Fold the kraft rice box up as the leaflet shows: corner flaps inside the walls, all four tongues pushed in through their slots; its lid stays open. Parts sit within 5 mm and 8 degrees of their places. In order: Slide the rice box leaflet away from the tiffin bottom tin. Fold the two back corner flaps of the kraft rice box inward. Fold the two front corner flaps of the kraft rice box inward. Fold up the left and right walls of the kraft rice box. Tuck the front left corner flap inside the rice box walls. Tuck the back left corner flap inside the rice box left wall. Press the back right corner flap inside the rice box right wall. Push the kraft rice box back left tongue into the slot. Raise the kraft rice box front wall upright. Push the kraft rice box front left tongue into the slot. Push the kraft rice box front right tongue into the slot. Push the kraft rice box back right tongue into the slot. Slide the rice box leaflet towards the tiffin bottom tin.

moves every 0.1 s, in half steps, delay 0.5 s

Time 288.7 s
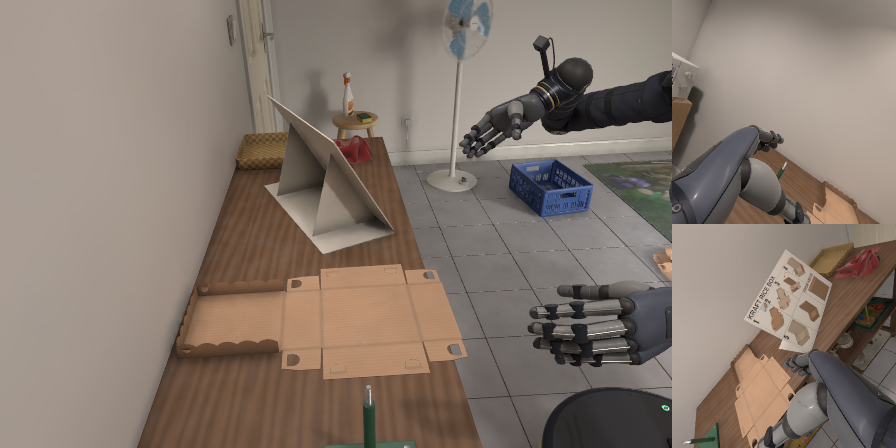C530 R574594490447536423433538564096t515488623i521606624m504606625r487607622l472604602e642612572 L561599367419529551558529576096t515512623i521394624m504394625r487393622l472396602e666655365

hold
R500496500 L500496500
R500484500e500484500 L500484500e500484500
R500468500e502466501 L500466500e502466501
R502454501e500456500 L502454501e498456499
R502446501e494452499 L502448501e490456493
R500452500e496456500 L500452500e494458495
R498460499e500460500 L498458499e498460499
R500462500e500460500 L500462500e502460501
R500462500e500462500 L502462501e504462502
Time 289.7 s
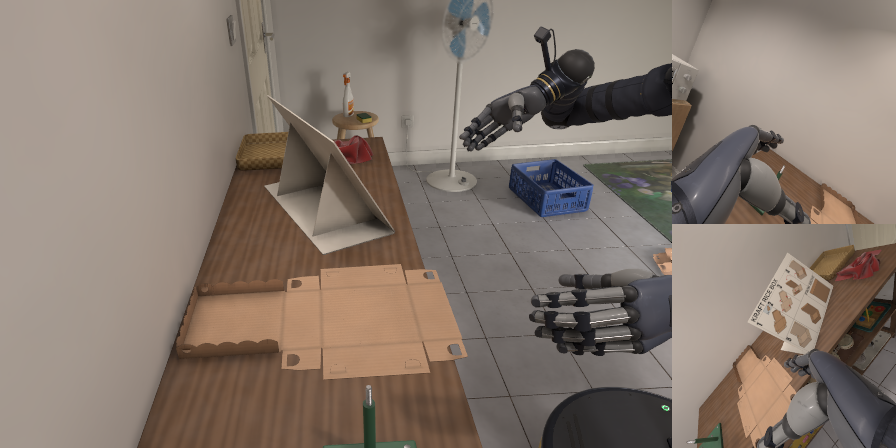C530 R574587490447536423433538564096t515488623i521606624m504606625r487607622l472604602e642605572 L561592367419529551558529576096t515512623i521394624m504394625r487393622l472396602e665649365

R500462500e500462500 L500462500e504462502
R500466500e504464500 L500466500e505462504
R500476500e508472502 L500478500e511468510
Le508484506
L500498500
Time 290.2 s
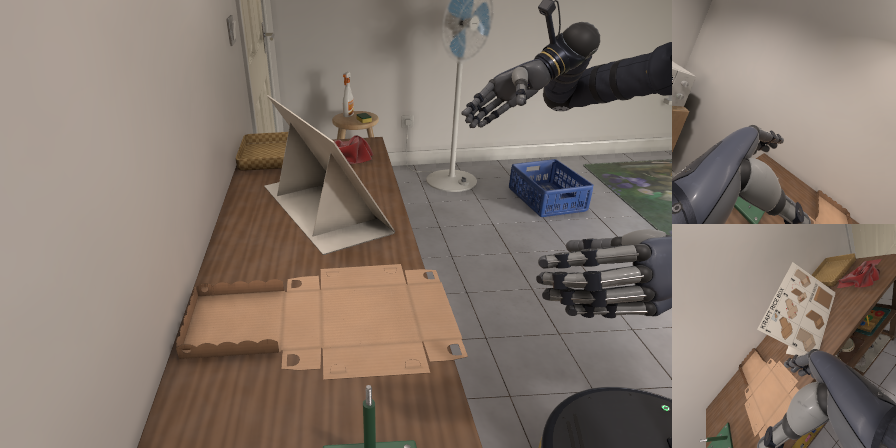C530 R574576490447536423433538564096t515488623i521606624m504606625r487607622l472604602e641596571 L561581367419529551558529576096t515512623i521394624m504394625r487393622l472396602e664640364

hold
hold
hold
B502500501
B509500504
